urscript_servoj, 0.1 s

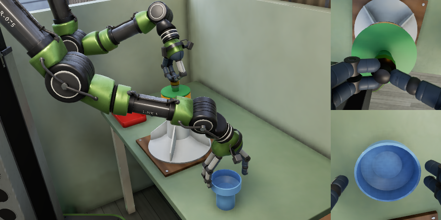R joints -5 24 50 19 -36 152, 648 -149 112, -1 0 -100, -93 -37 0, 102, tips 0 -60 146, 12 59 147, -12 59 147. L joints -1 0 112 31 -87 131, 491 160 292, -1 1 -100, 57 -82 -1, 9, tips 0 12 127, 12 -15 131, -12 -14 131. Torso joints 758. Base. Camera 580 -921 759, -11 87 -47, 99 8 -8
servoj([-0.0873, 0.4139, 0.8659, 0.3281, -0.6303, 2.6476]) # right
rq_move(48) # right
set_thumb([0.000, -0.060, 0.146]) # right
set_index([0.012, 0.059, 0.147]) # right
set_middle([-0.012, 0.059, 0.147]) # right
servoj([-0.0121, -0.0014, 1.9533, 0.5485, -1.5178, 2.2792]) # left
rq_move(236) # left
set_thumb([0.000, 0.012, 0.127]) # left
set_index([0.012, -0.015, 0.131]) # left
set_middle([-0.012, -0.014, 0.131]) # left
set_torso([0.758])
set_base([0.000, 0.000, 0.0000])

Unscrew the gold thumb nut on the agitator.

servoj([-0.0869, 0.3858, 0.9694, 0.2976, -0.7036, 2.6854]) # right
set_index([0.012, 0.060, 0.147]) # right
servoj([-0.0109, 0.0063, 1.9692, 0.5519, -1.5350, 2.2898]) # left
rq_move(255) # left
set_thumb([0.000, -0.001, 0.119]) # left
set_index([0.012, -0.002, 0.123]) # left
set_middle([-0.012, -0.002, 0.123]) # left
set_base([0.000, 0.000, -0.0004])
